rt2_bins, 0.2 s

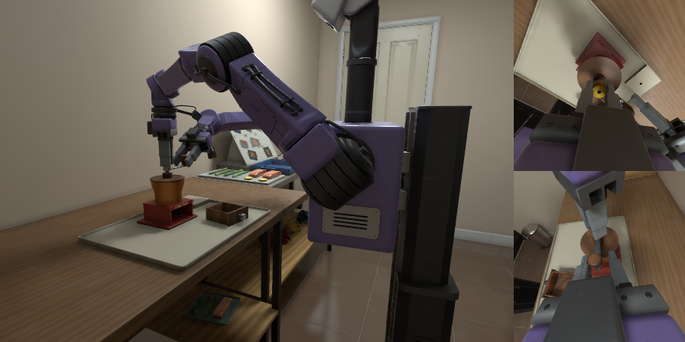R 562 -47 174, 2 84 -54, 100 -3 0, 35. L 565 29 183, 0 0 -100, 40 -92 0, 24. Base. Camera 20 779 324, 33 -92 -18, -94 -34 1

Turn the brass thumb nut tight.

0 128 128 128 128 128 128 160 128 128 128 129 129 68 254 128 128 128
